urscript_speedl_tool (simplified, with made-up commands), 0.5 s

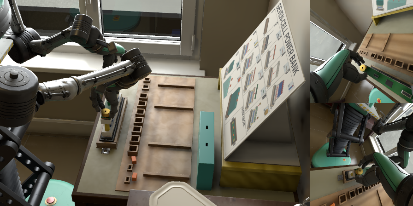R -133 790 984, -2 100 2, -74 -3 68, 32, tips 15 23 124, 24 70 126, 6 70 125, -10 40 66, -21 39 60. L -117 791 1158, -1 100 -1, -67 -1 -74, 32, tips 15 -23 125, 24 -70 126, 6 -70 126, -10 -40 66, -22 -39 60. Base. Camera 1714, 0 61 79, 100 0 0

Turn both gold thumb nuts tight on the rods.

right: speedl(in_tool([0.001, -0.001, 0.000, 0.00, 0.00, 0.07]), a=5)
right: rq_move(199)
right: set_thumb([0.000, 0.010, 0.000])
right: set_index([0.000, -0.016, 0.000])
right: set_middle([0.000, -0.010, 0.000])
right: set_ring([0.000, 0.000, 0.000])
right: set_little([0.000, 0.000, 0.000])
left: speedl(in_tool([0.001, 0.001, -0.001, 0.00, 0.00, 0.07]), a=5)
left: rq_move(206)
left: set_thumb([0.000, -0.012, 0.000])
left: set_index([0.000, 0.016, 0.000])
left: set_middle([0.000, 0.014, 0.000])
left: set_ring([0.000, 0.000, 0.000])
left: set_little([0.000, 0.000, 0.000])
set_base([0.000, 0.000, 0.000])
